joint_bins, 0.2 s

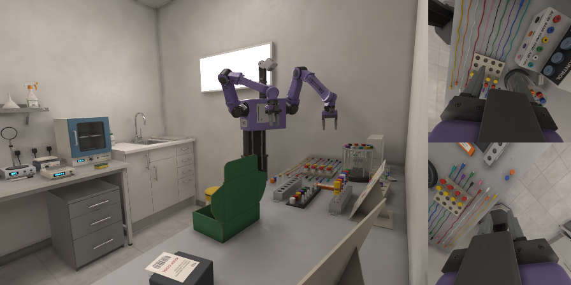R joints 156 29 39 119 -31 -70 78, 437 -134 1148, 16 -1 -99, -4 -100 0, 34. L joints 160 -3 -5 113 13 -59 148, 450 294 1098, -6 11 -99, 72 70 4, 63. Torso joints 831. Base. Camera 1752 -948 1262, -95 29 -14, 30 95 -4

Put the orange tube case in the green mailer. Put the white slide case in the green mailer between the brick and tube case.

128 129 127 128 128 128 127 93 128 128 128 128 128 128 128 171 128 126 128 137
